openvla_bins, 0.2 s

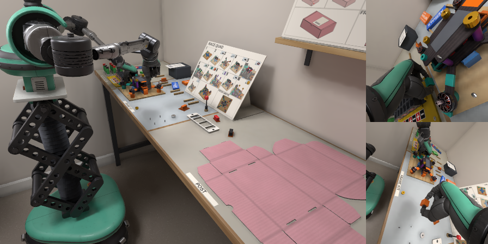R -150 -167 1071, 2 88 47, -13 -47 87, 13, tips 15 28 124, 15 66 125, 7 45 64, -10 43 57, -21 41 52. L -310 -237 1461, -11 76 64, -88 22 -41, 12, tips 15 -28 124, 15 -68 125, 6 -43 74, -10 -40 66, -21 -39 59. Base. Camera 494, -1 -88 -47

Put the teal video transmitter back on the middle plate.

128 128 128 128 128 128 0 128 128 128 128 128 128 128 128 128 128 128 128 128 128 128 128 128 128 128 128 128 17 128 126 128 128 130 128 128 128 128 128 128 128 128 128 128 128 128 128
